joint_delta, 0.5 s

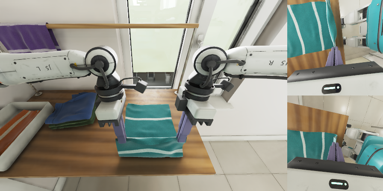R joints 110 40 -104 116 -64 83 -19, 335 -129 110, -22 7 -97, -98 -2 22, 3. L joints 97 31 -89 112 -69 89 -8, 331 73 111, -22 -7 -97, -97 -1 22, 3. Torso joints 272. Base. Head 0 42. Camera 154 0 468, 74 0 -67, 0 -100 0

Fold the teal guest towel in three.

R419430487297534555369497 L440443481288525551352497 B500500500 E499500
